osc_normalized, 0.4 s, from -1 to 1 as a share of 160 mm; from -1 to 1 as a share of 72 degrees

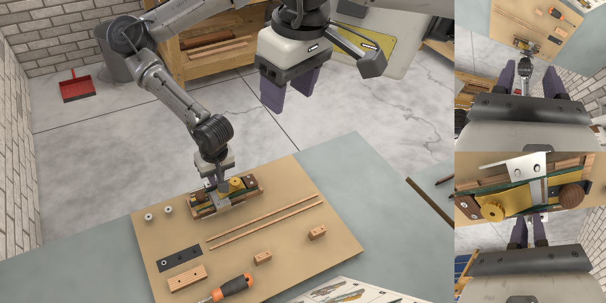R 375 -182 83, 0 -1 -100, 83 -57 0, 14. L 439 -1 502, 0 0 -100, 93 -36 0, 52. Base. Camera 807 115 808, -56 -33 -76, -52 86 0

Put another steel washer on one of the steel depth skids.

[0.044, -0.029, 0.008, 0.000, 0.000, 0.000, 0.71, 0.000, 0.000, 0.000, 0.000, 0.000, 0.000, -0.10, 0.000, 0.000, 0.000]
